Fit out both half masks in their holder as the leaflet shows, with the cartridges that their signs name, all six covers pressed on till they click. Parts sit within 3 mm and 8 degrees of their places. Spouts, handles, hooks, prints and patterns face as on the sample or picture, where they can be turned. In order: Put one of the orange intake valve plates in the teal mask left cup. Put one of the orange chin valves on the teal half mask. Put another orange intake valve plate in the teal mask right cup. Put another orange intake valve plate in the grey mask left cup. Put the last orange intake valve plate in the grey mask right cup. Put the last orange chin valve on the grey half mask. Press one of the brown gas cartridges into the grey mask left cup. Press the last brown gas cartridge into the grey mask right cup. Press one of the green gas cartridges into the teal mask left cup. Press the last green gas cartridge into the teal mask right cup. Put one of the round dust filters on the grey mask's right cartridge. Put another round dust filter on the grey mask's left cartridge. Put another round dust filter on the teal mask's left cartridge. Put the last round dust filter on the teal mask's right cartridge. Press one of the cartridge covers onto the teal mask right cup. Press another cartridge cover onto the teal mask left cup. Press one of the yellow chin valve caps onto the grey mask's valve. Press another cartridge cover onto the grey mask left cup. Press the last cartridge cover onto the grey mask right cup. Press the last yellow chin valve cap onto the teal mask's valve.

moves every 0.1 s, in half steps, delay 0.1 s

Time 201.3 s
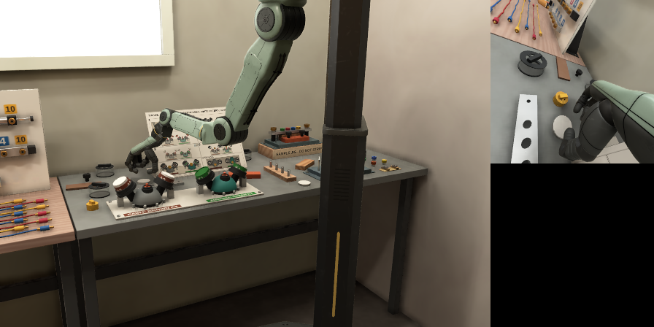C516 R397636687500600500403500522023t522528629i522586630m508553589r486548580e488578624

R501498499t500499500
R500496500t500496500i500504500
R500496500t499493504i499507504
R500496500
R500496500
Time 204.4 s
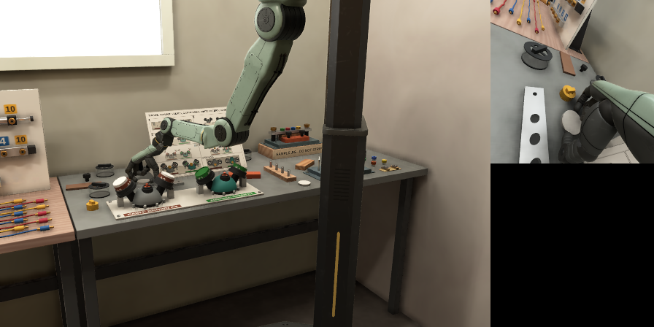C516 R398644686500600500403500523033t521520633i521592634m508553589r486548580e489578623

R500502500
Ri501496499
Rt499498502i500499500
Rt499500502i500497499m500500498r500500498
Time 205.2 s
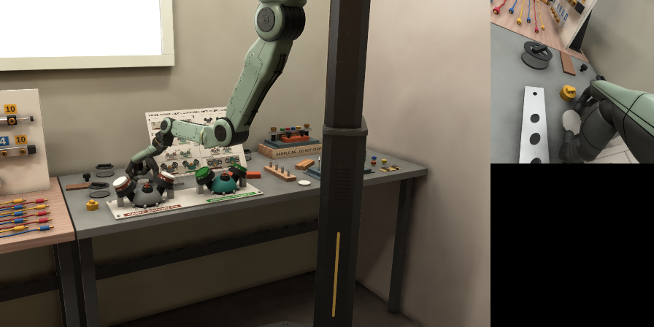C516 R398644686500600500403500523027t522524630i522587630m508553585r486548576e489578623

R500502500t500505498i500496500m500500496r500501497
Rr500501498
R500504500t500504498i500495499r500501498
hold
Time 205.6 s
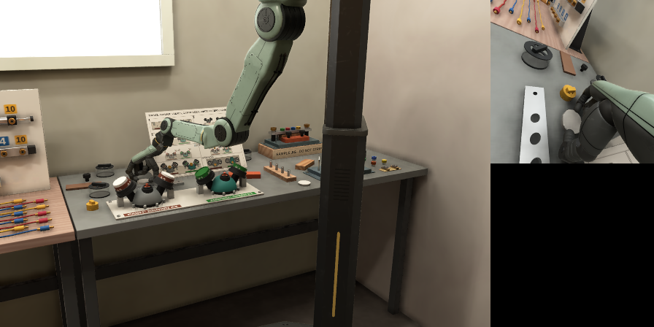C516 R398645686500600500403500523026t522525629i522587631m508553581r486549572e489578623

R500504500
hold
Ri501494499m500500498r500501499
hold
R501500499t500505498i501493498m500500497r500501497
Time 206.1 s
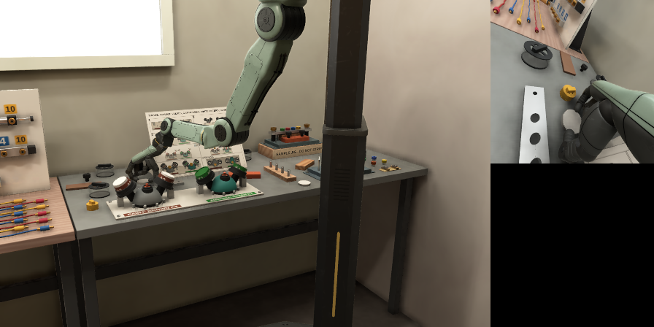C516 R398645686500600500403500523026t522525629i522587631m508553581r486550571e489578623

R501494499
R500488500t500505499m500501497r500501498
R500480500
R500476500t501504499
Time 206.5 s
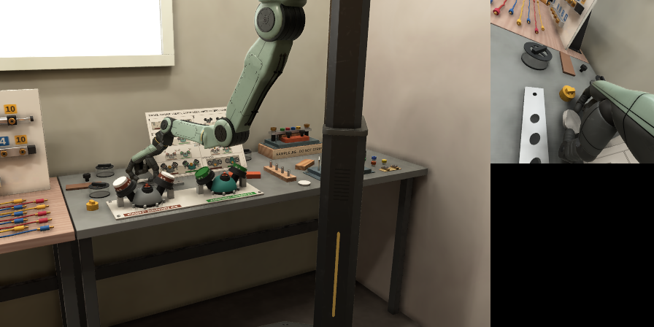C516 R398643686500600500403500523023t522527628i523584630m508553577r486551568e489578623

R500472500t500502500i500498500
R500472500t500501500i500499501m500500502r500499501
R500480500t499497501i499504501m500499510r500498508
R499488501i499505501
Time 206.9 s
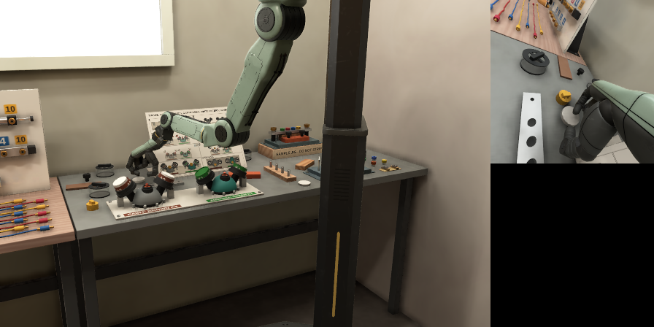C516 R398638686500600500403500523018t523530628i523580630m508554576r486551568e489579623

Rm500500507r500499507
R500498500t500499500m500500506r500499505
hold
hold
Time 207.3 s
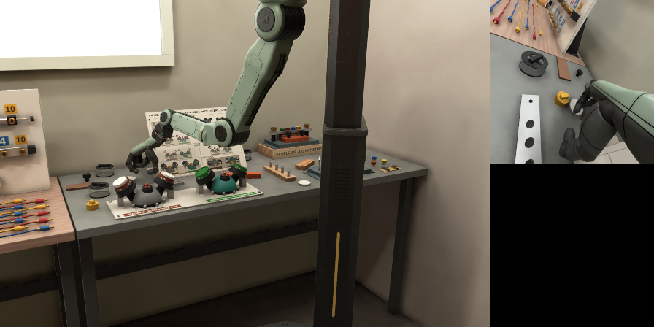C516 R398636686500600500403500523023t522527629i522585630m508553587r487549578e489579623

hold
hold
R499500499500498500500
hold
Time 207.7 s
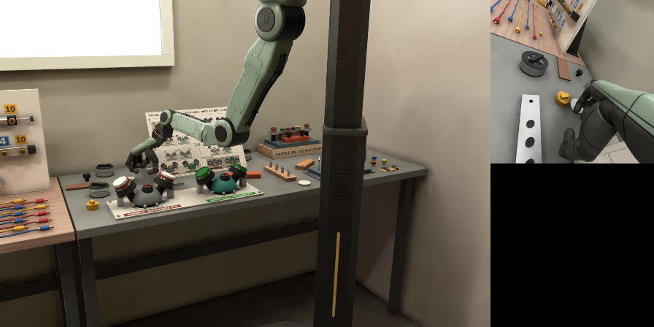C516 R398636686500600500403500523023t522527628i522585631m508553590r487549579e489579623

hold
hold
R500498500t500497500i500504500
R500496500t499493504i499507503
R500494500
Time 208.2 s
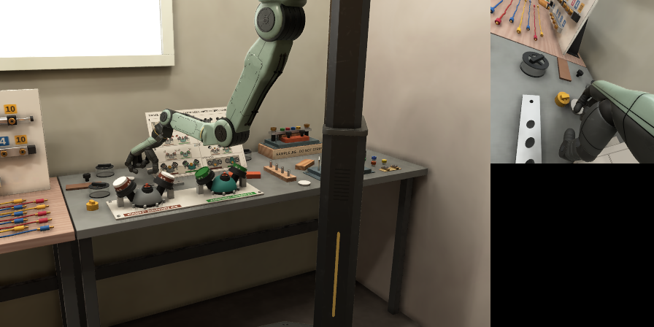C516 R398636686500600500403500522026t522525629i522588631m508553590r487549579e489578623

R500494500
R501496499
R500496500
hold
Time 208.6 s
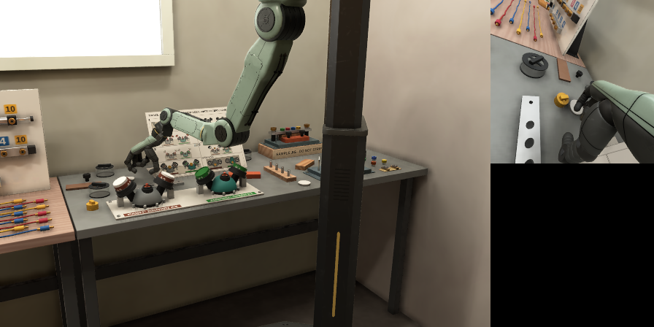C516 R398635686500600500403500522033t521520632i521592633m508553590r487549579e489579623

R500498500
hold
hold
R496492502500502500500
R490484505500504500500
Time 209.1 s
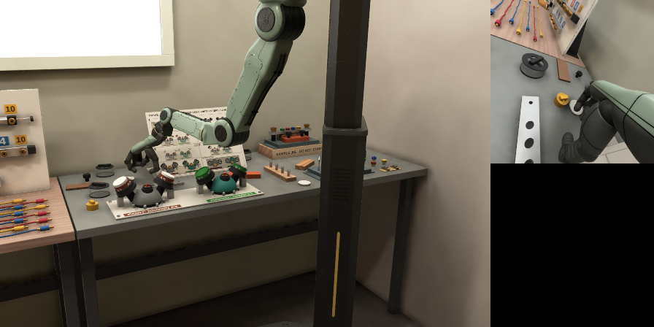C516 R398634686500600500403500523033t521520632i521592633m508553590r487549579e489578623

R481484510500510500500
R470490513500518500500
R463494515500524500500
R459494519500530500500
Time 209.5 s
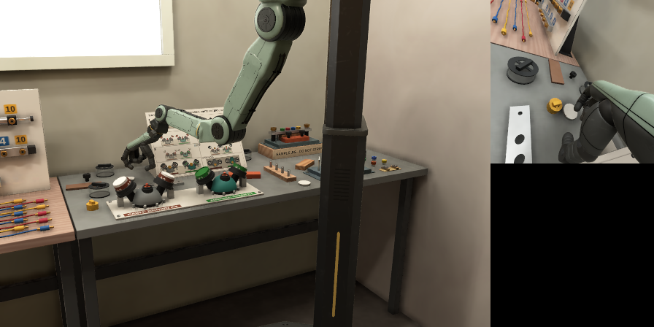C516 R392631688500600500405500533033t521520632i521592633m508553590r487549579e486577624

R460498518500530500500
R460500518501528501500
R465508515501524501500
R474516511501518501500
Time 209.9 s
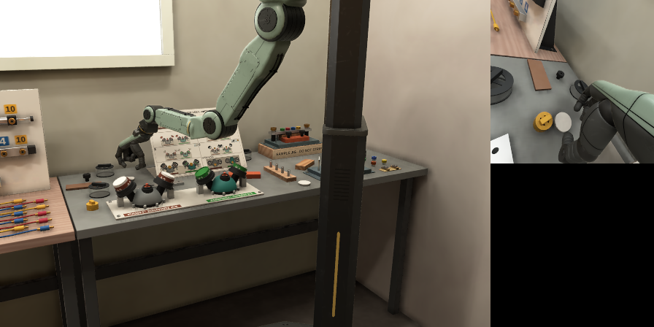C516 R383631693500600499415500553033t521520632i521592633m508553590r487549579e479572626

R485522505500510500500
R493524502
R499514501
hold
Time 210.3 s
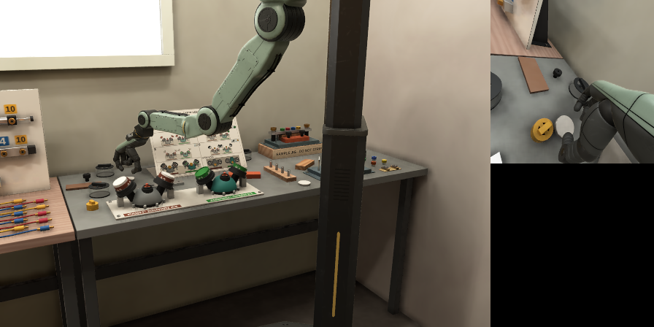C516 R380636694500600499418501558033t521520632i521592633m508553590r487549579e475569627

hold
hold
R501510501503502500500t499498503i499502503
R501522501
